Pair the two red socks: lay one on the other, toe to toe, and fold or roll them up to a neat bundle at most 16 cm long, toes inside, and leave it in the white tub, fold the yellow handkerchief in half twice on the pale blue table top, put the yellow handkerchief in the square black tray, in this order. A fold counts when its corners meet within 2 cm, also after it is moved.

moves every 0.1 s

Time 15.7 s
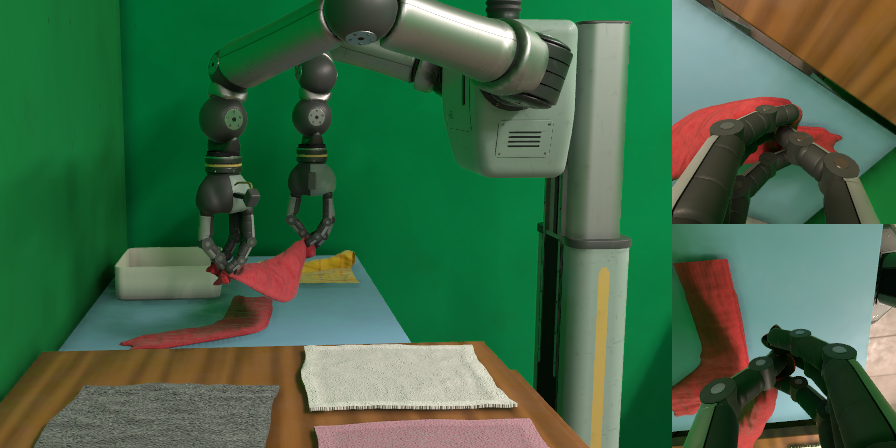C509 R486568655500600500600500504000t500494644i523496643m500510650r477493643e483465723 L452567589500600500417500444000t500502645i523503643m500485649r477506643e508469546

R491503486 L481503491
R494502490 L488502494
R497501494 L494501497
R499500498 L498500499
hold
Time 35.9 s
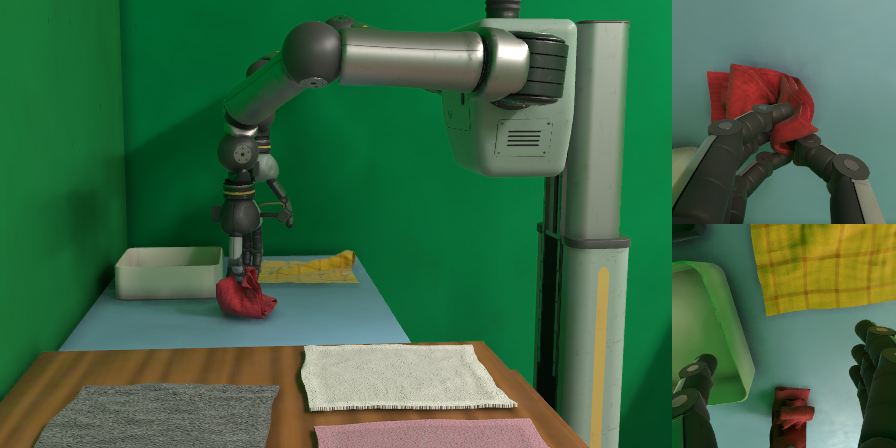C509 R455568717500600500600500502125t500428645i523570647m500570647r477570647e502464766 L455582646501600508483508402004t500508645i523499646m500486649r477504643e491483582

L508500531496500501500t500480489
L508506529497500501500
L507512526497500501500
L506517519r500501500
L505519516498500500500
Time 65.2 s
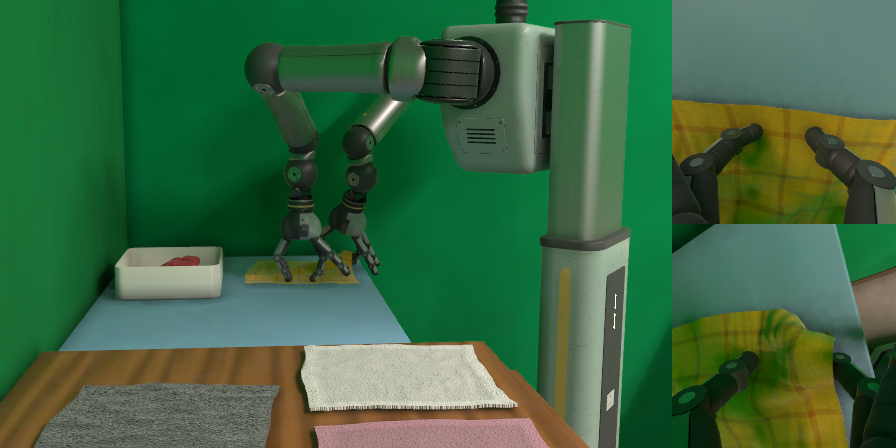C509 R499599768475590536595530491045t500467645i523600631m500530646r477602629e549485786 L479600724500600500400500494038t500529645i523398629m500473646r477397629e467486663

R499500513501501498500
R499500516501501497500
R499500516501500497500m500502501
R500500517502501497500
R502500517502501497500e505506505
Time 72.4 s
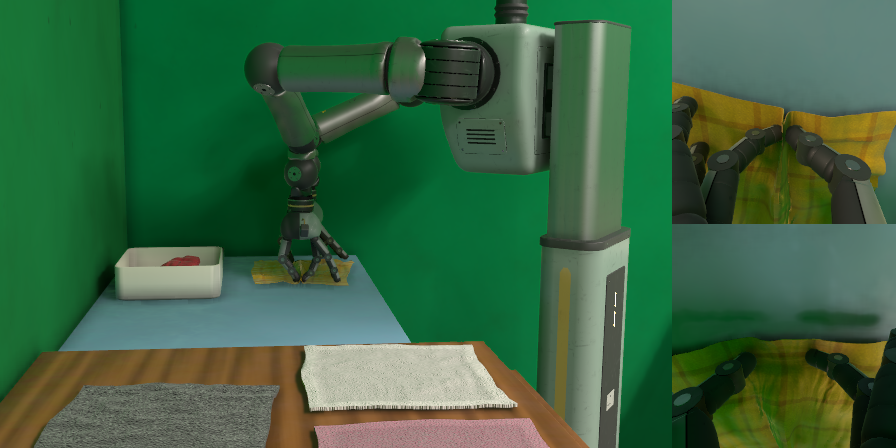C509 R479601777500600500600500502047t500464643i523596635m500528645r477603629e545493781 L479600724500600500400500494000t500510645i523419644m500493647r477422645e467486663

Rt500496501i500507494m500505502
Rt500508500i500505495m500491500r500498501
Rt500517499i500502499m500481497r500495504
Rt500502501i500505496m500501501r500501499
Rt500501501m500507502
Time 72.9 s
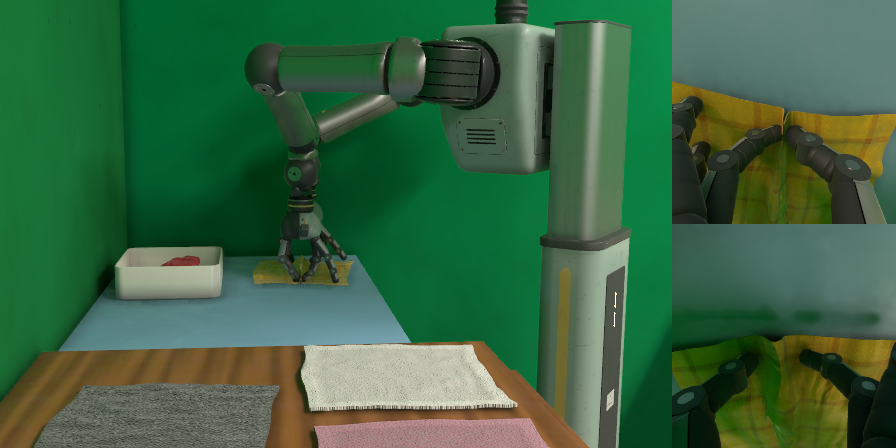C509 R479601777500600500600500502036t500468644i523599633m500522645r477600631e545493781 L479600724500600500400500494000t500510645i523422645m500493647r477422645e467486663

Rt500503500m500498500r500502499
Rt500508499i500498502m500488498r500495504
Rt500507499i500494505m500489498
Rt500504500i500494505m500495500r500492507
Rt500503500i500494505
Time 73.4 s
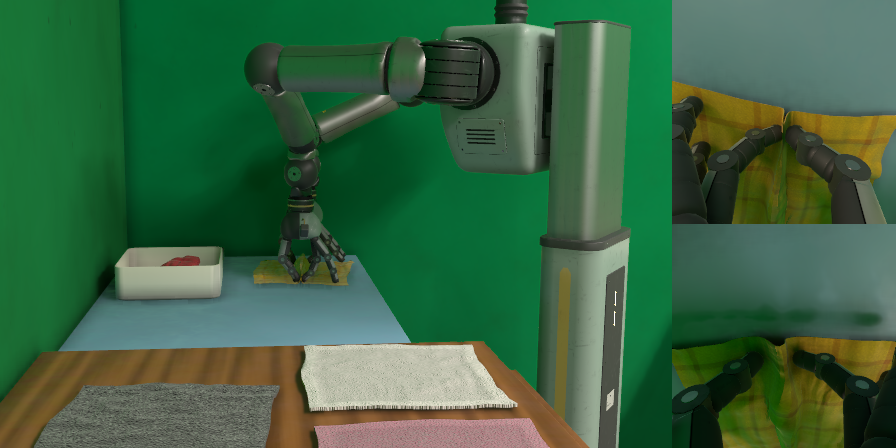C509 R479601777499600500600501502026t500472644i523597634m500515644r477594637e545493781 L479600724500600500400500494000t500510645i523422645m500493647r477422645e467486663

Ri500494504m500501502
Rt500501500i500497502m500501501r500502498
Rt500501501i500501499m500502501r500503497
Ri500501499r500503498
R503500499i500501499m500503501
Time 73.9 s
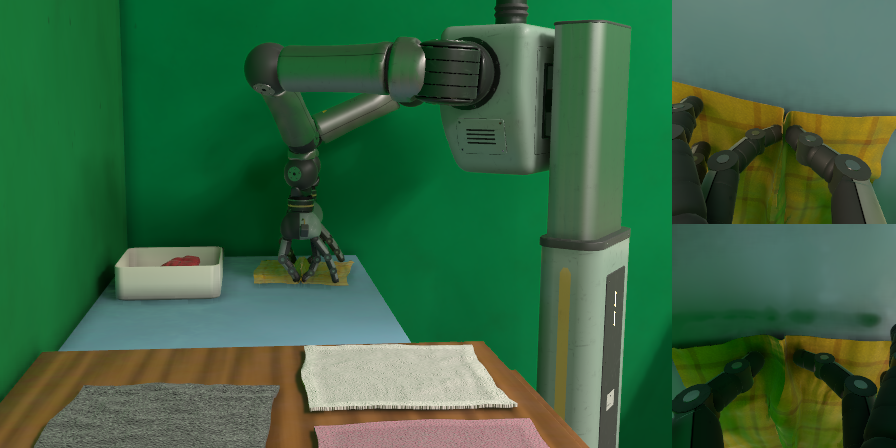C509 R479601777499600500600501502026t500473644i523594636m500516645r477595635e545493781 L479600724500600500400500494000t500510645i523422645m500493647r477422645e467486663

R503495499i500503498m500505501r500503498
R503490498t500500501i500507494m500508501r500505496
R504489493t500499500i500508494m500508501
R506493488t500499500r500504496
R506498488r500503497
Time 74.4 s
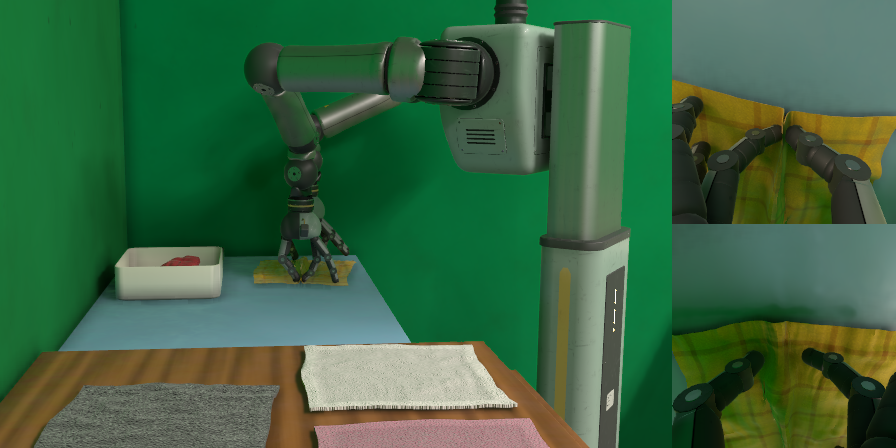C509 R480598775500600500600500502035t500472645i523602630m500525646r477600631e546491783 L479600724500600500400500494000t500510645i523422645m500493647r477422645e467486663

R504502491i500501499r500503497
R502506495e496503496
R501508499e496503495 Le502500504
R501507500
R501505500r500504496
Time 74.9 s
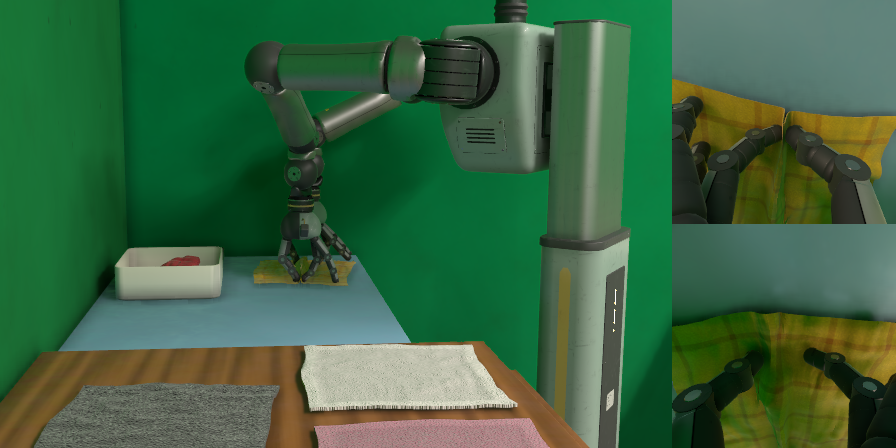C509 R481601772500600500600500502036t500472645i523603629m500526646r477600632e546491782 L479600724500600500400500494000t500510645i523422645m500493647r477422645e468485664

hold
hold
Rt500503500m500498501r500503498
Rt500505500m500496501
hold
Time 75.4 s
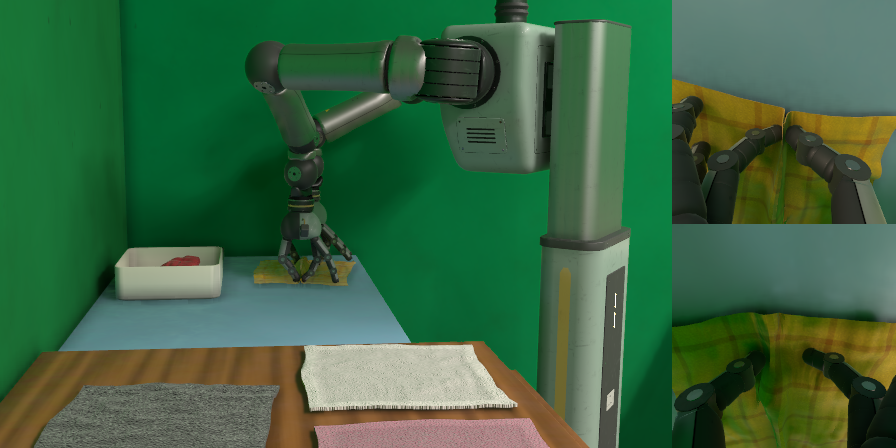C509 R481601772500600500600500502032t500475645i523603629m500524646r477602630e545491782 L479600724500600500400500494000t500510645i523422645m500493647r477422645e468485664

Rt500505500m500496500
Rt500505500m500496500
Rt500505500m500496500
Rt500505500
Rt500505500m500496501
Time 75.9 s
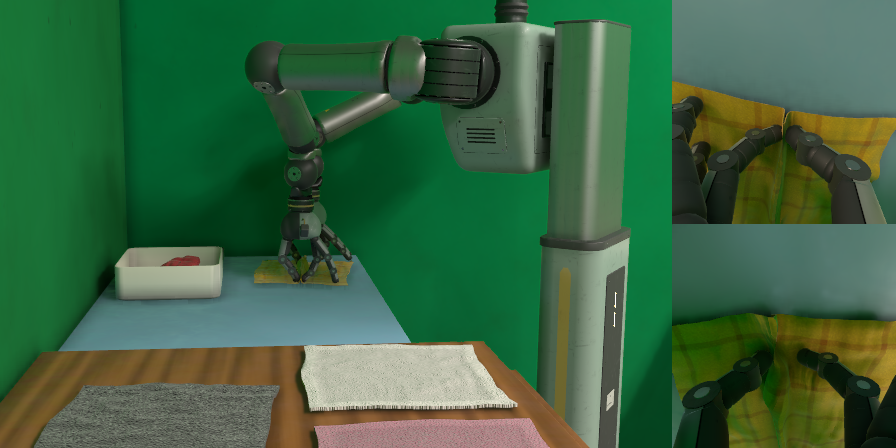C509 R481601772500600500600500502021t500481645i523603629m500519646r477603629e545491782 L479600724500600500400500494000t500510645i523422645m500493647r477422645e468485664

Rt500505500
Rt500505500m500496501
Rt500505500m500496500
R501503500t500505500m500496500
Rt500505500m500496500
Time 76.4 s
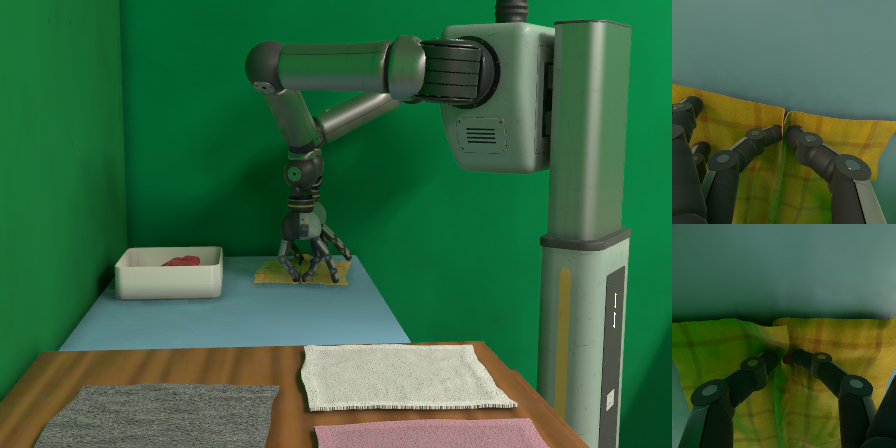C509 R481601772500600500600500502009t500487645i523603629m500514646r477603629e545491782 L479600724500600500400500494000t500510645i523422645m500493647r477422645e468485664

Rt500505500m500496500
Rt500505500m500496501
Rt500505500m500496501
Rt500505500m500495500
Rt500506500m500495500
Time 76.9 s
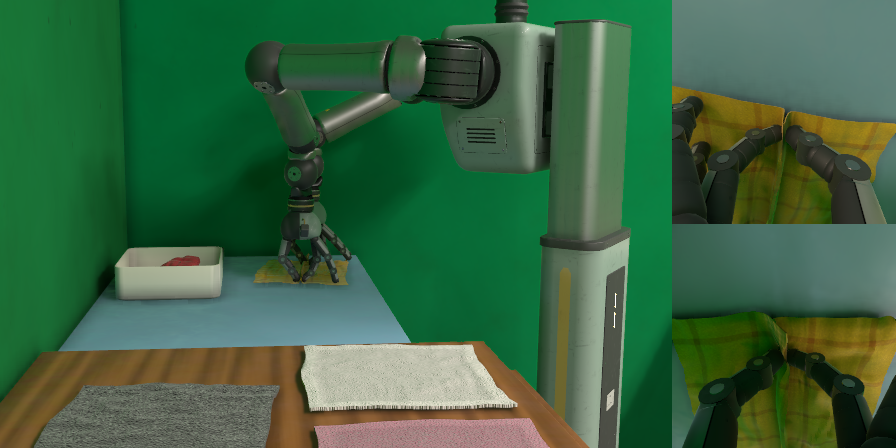C509 R481601772499600500600501502000t500491646i523603629m500509647r477603629e546491782 L479600724500600500400500494000t500510645i523422645m500493647r477422645e468485664

Rt500506500m500495500
Rt500507499m500499499
Rt500508497i500499501m500490496r500499501
Rt500514493i500494505m500480491r500494505
Rt500518490m500472485
Ri500494505r500494505
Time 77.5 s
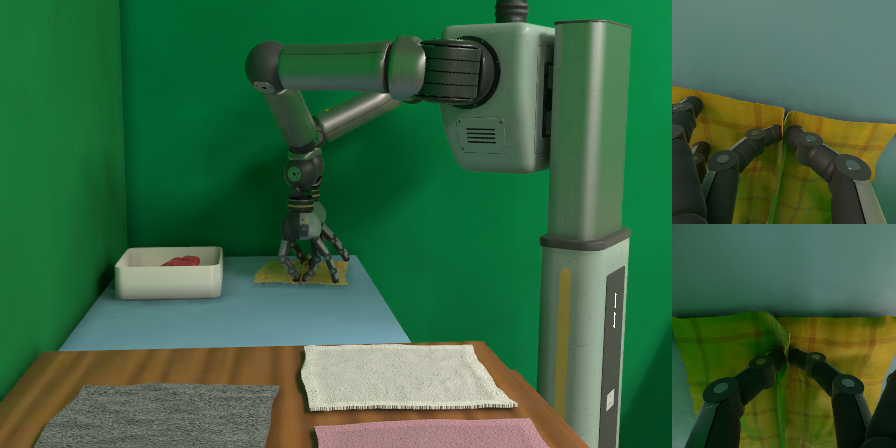C509 R481601772499600500600501502000t500493646i523598633m500510647r477598633e546491782 L479600724500600500400500494000t500510645i523422645m500493647r477422645e468485664

Ri500494505r500494505
Ri500494505r500494505
Ri500493505r500493505
hold
hold
R503502499i500496502r500496502 L501500499
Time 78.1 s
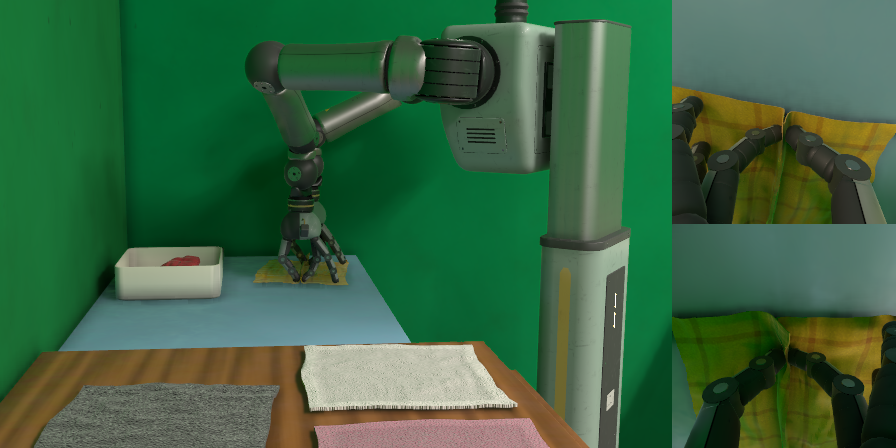C509 R481601772499600500600501502000t500493646i523589640m500510647r477589640e545491782 L479600724500600500400500494000t500510645i523422645m500493647r477422645e468485664

R503499499i500496502r500496502 L501497499
R502491499i500496502r500496502 L501490498
R501482498i500495502r500495502 L500482497
R500473496500499500500i500495502r500495502 L499473496
R499468493500498500500i500495502r500495502 L499468494
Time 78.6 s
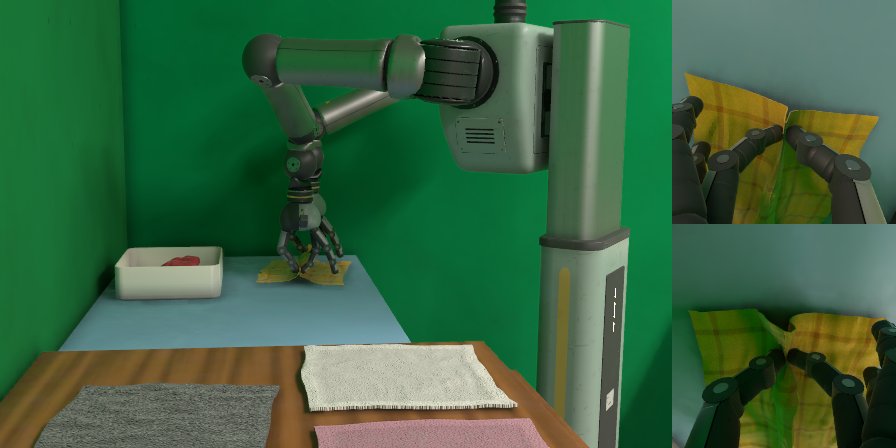C509 R481594772500600500600500503000t500493646i523581643m500510647r477581643e546487783 L478593723500600500400500494000t500510645i523422645m500493647r477422645e467481661

R496466491500498500500i500496502r500496502 L497466492
R494467489500498500500 L495466489
R490471484500498500500 L494470485
R488476480500498500500 L492476481e498483481
R485481477 L491482478500499500500
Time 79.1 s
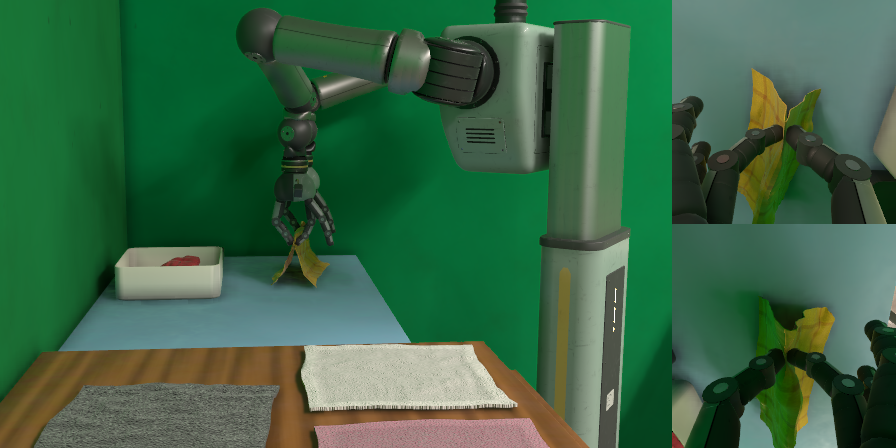C509 R476578765500600500600500507000t500493646i523578645m500510647r477578645e544478779 L475577717500600500400500494000t500510645i523422645m500493647r477422645e465470651

R482485474500498500500 L490485475500498500500
R481488473 L490488473
R481488474500499500500 L490488473499499500500
R483489477500499500500 L491490477499498500500
R487491481 L493491482
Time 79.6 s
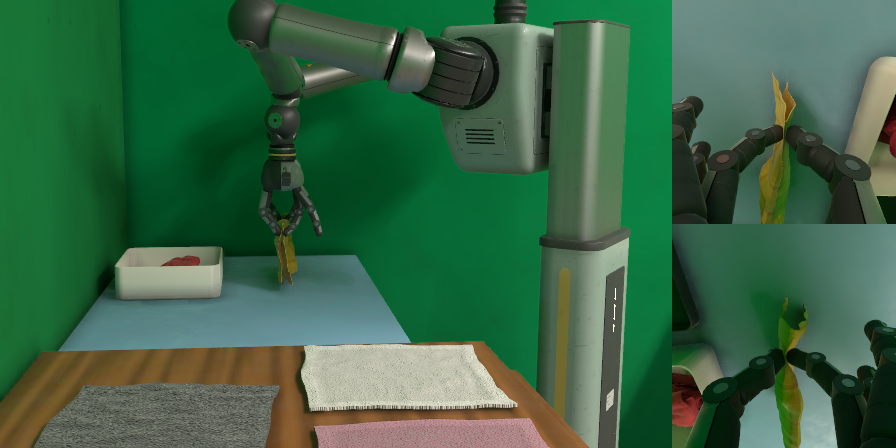C509 R465571751500600500600500509000t500493646i523577645m500510647r477577645e536476765 L469570703500600500400500491000t500510645i523422645m500493647r477422645e464466636

R492494487500499500500 L496494487
R496496493 L498496492
R499498497
hold
hold
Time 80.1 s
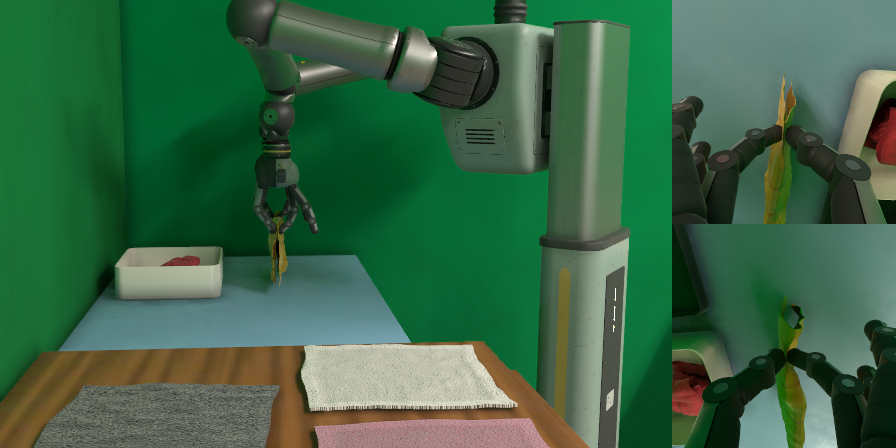C509 R462569747500600500600500510000t500493646i523577645m500510647r477577645e533476759 L467568699500600500400500490000t500510645i523422645m500493647r477422645e464465632

hold
hold
hold
R503500500
L502499501
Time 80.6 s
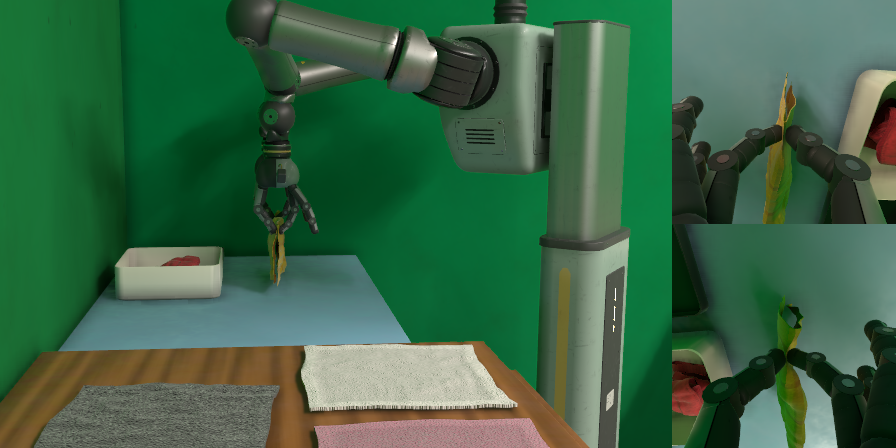C509 R462569747500600500600500510000t500493646i523577645m500510647r477577645e533476759 L467568699500600500400500490000t500510645i523422645m500493647r477422645e464465632

hold
hold
hold
hold
hold
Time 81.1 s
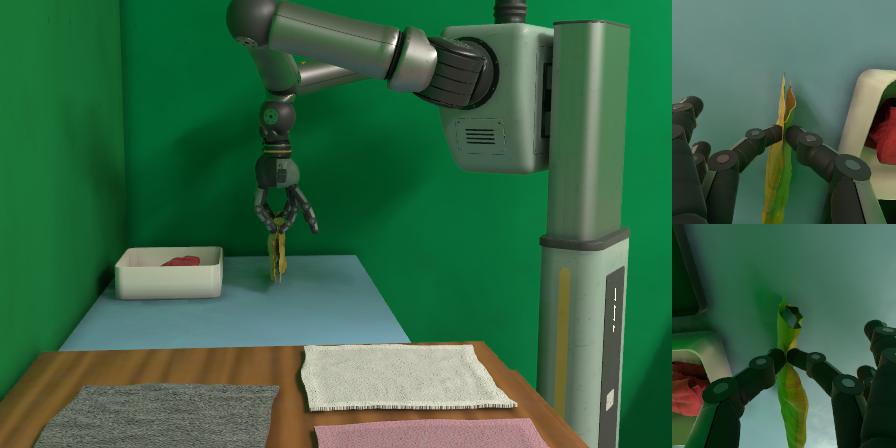C509 R463569747500600500600500510000t500493646i523577645m500510647r477577645e533476760 L467568699500600500400500490000t500510645i523422645m500493647r477422645e464465632

hold
hold
hold
R502502500 L501502500
R502506500 L501506500
R502510499 L502510499e499504503
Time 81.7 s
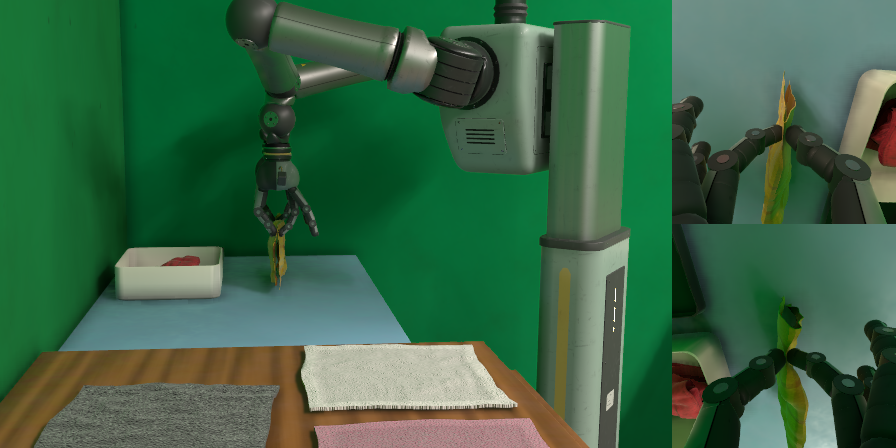C509 R463571747500600500600500510000t500493646i523577645m500510647r477577645e533477760 L467570699500600500400500490000t500510645i523422645m500493647r477422645e463466632

R502512498 L502512497e499504503
R503509494 L502509494
R503504492 L502504492
R503501492 L503501491
R502500494 L503500493
